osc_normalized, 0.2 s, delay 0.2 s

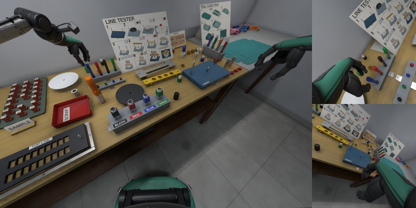R 491 -423 200, 0 0 -100, 98 20 0, 47, tips 15 16 125, 24 77 125, 6 78 125, -9 41 66, -21 39 60. L 698 357 134, 0 0 -100, -100 0 0, 31, tips 15 -24 125, 24 -70 125, 6 -70 125, -10 -40 66, -21 -39 60. Base. Camera 169 -3 424, 62 -2 -78, -3 -100 1

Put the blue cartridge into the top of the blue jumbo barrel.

[0.000, 0.000, 0.000, 0.000, 0.000, 0.000, 0.03, 0.000, 0.000, 0.000, 0.000, 0.000, 0.000, 0.000, 0.000, 0.000, 0.000, 0.000, 0.000, 0.000, 0.000, 0.000, 0.001, 0.001, -0.128, 0.001, 0.001, 0.014, 0.34, 0.000, 0.000, 0.000, 0.000, 0.000, 0.000, 0.000, 0.000, 0.000, 0.000, 0.000, 0.000, 0.000, 0.000, 0.000, 0.000, 0.000, 0.000]
